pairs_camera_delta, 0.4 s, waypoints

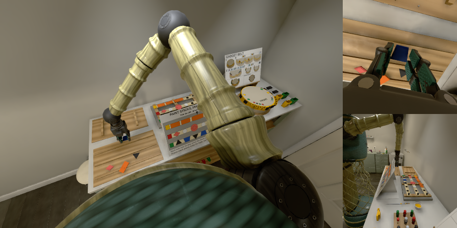R -308 157 816, 0 65 76, 96 -21 19, 39. Base. Head -27 50. Camera 819, 0 -65 -76

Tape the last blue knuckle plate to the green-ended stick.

position x=+97 y=-50 z=+42 rotation rx=-0.1 ry=-0.4 rz=-0.8 grip=-1 | base forward=+0 left=+0 turn_left=+0.0
